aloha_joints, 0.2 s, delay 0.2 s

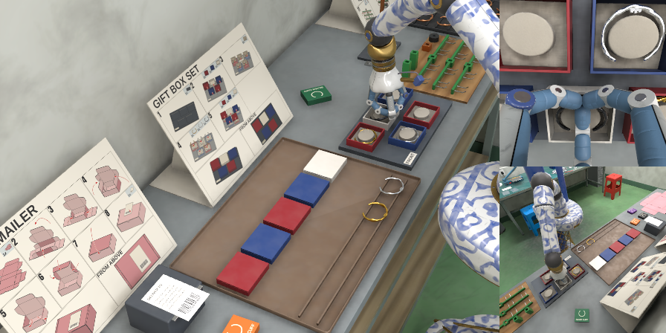R joints 32 57 -2 79 -5 53 -90, 478 -305 33, -18 -1 -98, 48 87 -9, 3, tips 0 -10 132, 7 4 133, -9 5 132. Torso joints 531. Base. Camera -44 1222 1172, 42 -65 -63, -86 -50 -6
[0.558, 0.989, -0.035, 1.378, -0.093, 0.925, -1.574, 0.02, 0.000, -0.010, 0.132, 0.007, 0.004, 0.133, -0.009, 0.005, 0.132, 0.531, 0.000, 0.000, 0.000]

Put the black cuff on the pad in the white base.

[0.558, 0.989, -0.035, 1.379, -0.093, 0.924, -1.574, 0.02, 0.000, -0.011, 0.132, 0.007, 0.004, 0.133, -0.009, 0.005, 0.132, 0.531, 0.000, 0.000, 0.000]
